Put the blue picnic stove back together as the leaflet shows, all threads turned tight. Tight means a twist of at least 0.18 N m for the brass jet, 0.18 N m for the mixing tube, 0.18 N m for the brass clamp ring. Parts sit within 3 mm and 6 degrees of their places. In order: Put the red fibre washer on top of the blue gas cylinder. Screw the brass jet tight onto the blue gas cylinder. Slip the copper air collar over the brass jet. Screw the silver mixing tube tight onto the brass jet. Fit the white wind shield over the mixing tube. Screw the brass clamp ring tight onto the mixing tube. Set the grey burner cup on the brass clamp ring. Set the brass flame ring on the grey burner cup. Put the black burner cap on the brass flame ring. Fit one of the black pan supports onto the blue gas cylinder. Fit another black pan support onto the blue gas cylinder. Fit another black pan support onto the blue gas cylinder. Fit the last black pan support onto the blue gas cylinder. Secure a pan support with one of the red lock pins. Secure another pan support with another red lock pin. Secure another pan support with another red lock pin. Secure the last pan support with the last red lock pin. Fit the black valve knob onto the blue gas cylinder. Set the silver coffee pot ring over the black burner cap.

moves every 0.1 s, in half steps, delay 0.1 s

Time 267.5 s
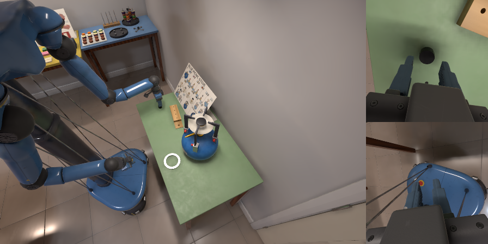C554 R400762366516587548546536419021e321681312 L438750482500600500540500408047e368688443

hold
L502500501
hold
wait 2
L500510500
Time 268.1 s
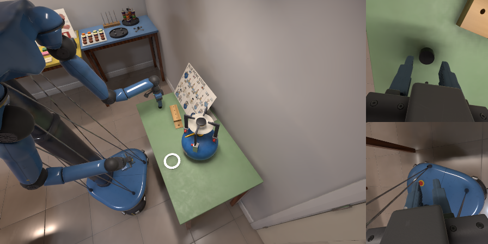C554 R400762366516587548546536419021e321681312 L438750482500600500540500408047e368688443

L500524500
L500534500
L502538501
L502532501
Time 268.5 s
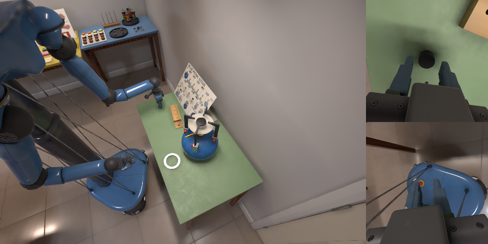C554 R400762366516587548546536419021e321681312 L438755482500600500540500408047e369688443

L500520500
L500510500
hold
hold
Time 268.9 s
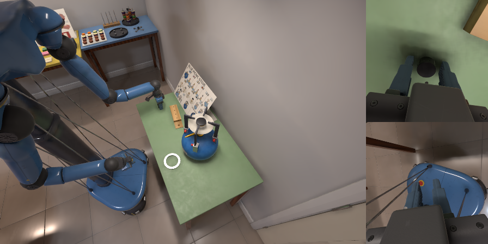C554 R400762366516587548546536419021e321681312 L438760482500600500540500408047e369688444

L500498500500502500474
hold
hold
hold
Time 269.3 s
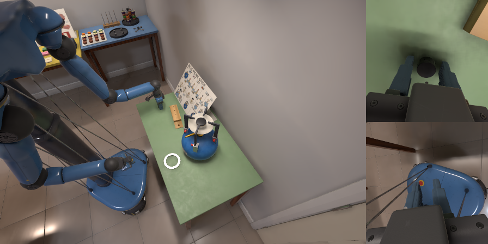C554 R400762366516587548546536419021e321681312 L438760482500600500539500408047e369688444

hold
hold
hold
hold
R517494492 L500484500
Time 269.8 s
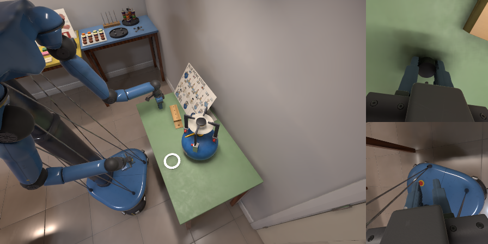C554 R400762366516587548546536419021e321681312 L438760482500600500539500408030e369688444

R539490482500502500500 L501466496504502499500
R562492466505512506500 L513460483514508496500
R579496450509524511500 L527462466524514490500
R588494442514536515500 L539470445533524487500
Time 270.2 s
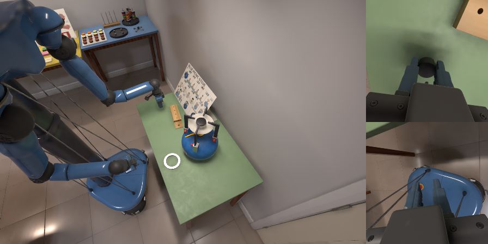C554 R410760361517586549539540417021e324683320 L440753480503600507535506407030e367688442

R590492441517544520500 L548480427540532483500
R589486445520548525500 L552488421542536483500
R588480448522550525500 L550492423540538485500
R584474454522550525500 L545492425537542486500
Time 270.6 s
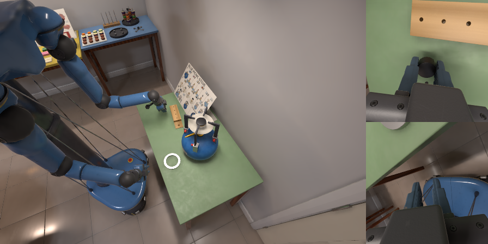C554 R430758348521581555503555417021e340688329 L451749464519592534514532406030e361690435

R581468459523548528500 L542490427537544486500
R577462466525548528500 L541488424537544488500
R575458470527546531500 L539488424536544492500
R572454475527544531500 L539486424535544494500
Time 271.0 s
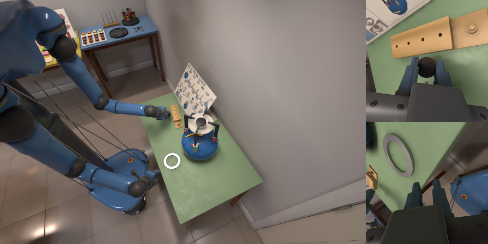C554 R448750340525575561461565435021e356690327 L460746447541577549489558419030e358690433

R570448481527544531500 L537482421535546494500
R568444487528542533500 L536480421537546496500
R567438492530542534500 L534478418538544497500
R563436499530540534500 L533474416538542497500
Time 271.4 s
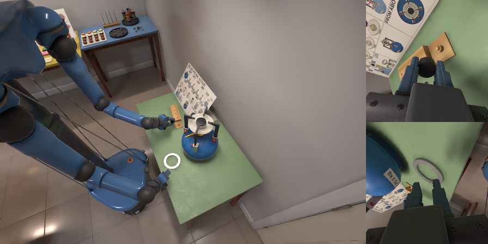C554 R464739336528568567428562468021e370689322 L469742430562560551467578447030e360690431

R562432503531538536500 L531470415540540497500
R560430509531536538500 L530464413543536496500
R560426515531536538500 L529460408545534494500
R560422524533536539500 L527454408546532493500
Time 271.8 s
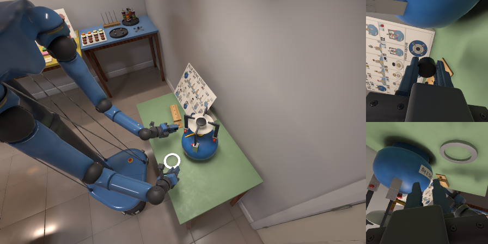C554 R478723337531560574409541504021e382686318 L476735410578542547459590486030e365689426

R560420530533534539500 L524448409546528491500
R559422542531530538500 L522442411546522486500
R558426552527528535500 L519438414542516483500
R555440562519518522500 L515434419537512481500
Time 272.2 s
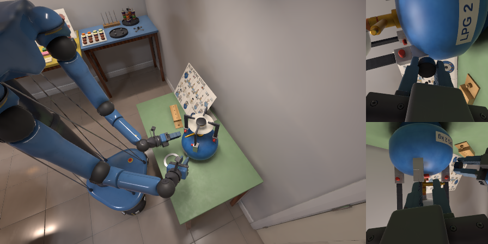C554 R491706345533552579406509533021e393683317 L481723390589519542468591527030e372686417

R549460568508506509500 L514434429530510482500
R535484558 L514450452518506487500
R519502541 L512468474508502494500
R508506521 L507482490
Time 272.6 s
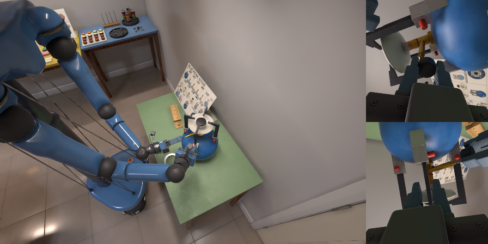C554 R500699359533550580408500538021e401679321 L484711376592501538480587546030e377682408

hold
hold
hold
hold
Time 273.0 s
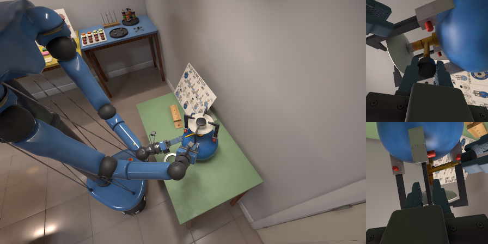C554 R501700360534550580408500539021e402678322 L485710375592500538480587546030e378682407

hold
L499500502
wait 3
R505508512 L509500505501500498500
R511516526 L521500508
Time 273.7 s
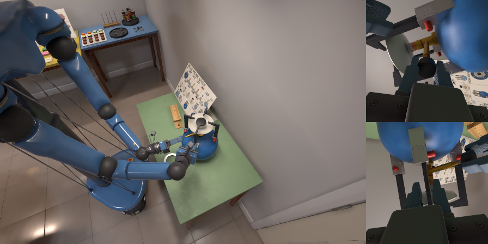C554 R501700360534550580408500539021e402678322 L485710376592500539481587546030e378682407

R514516529 L521500508
R512514524500500500479 L515500504
R506508516 L511500505
L510500507
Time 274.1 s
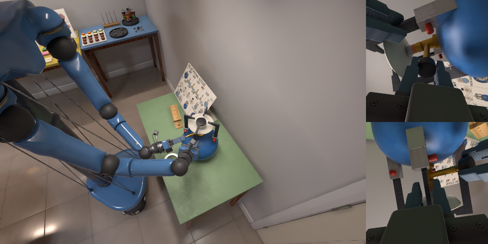C554 R504704366533550580408500538021e404677323 L489710377592499538481587546030e381681406

hold
hold
hold
hold
